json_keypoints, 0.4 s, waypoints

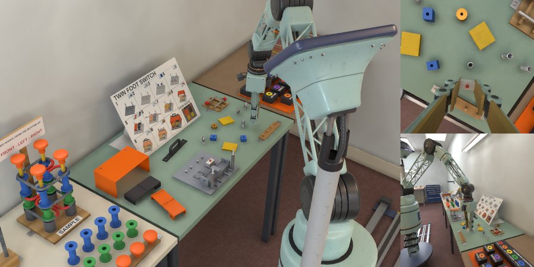R 624 -619 66, 0 -1 -100, 39 -92 1, 34. Base. Camera -325 1177 1443, 46 -66 -59, -82 -57 1
{"arm": {"points": [623.7, -617.7, 186.3, 613.2, -594.5, 65.9, 634.5, -644.5, 66.7]}, "base": [0.0, 0.0, 0.000]}

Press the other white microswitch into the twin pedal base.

{"arm": {"points": [631.1, -467.9, 216.7, 623.5, -461.4, 96.7, 628.7, -480.8, 97.0]}}
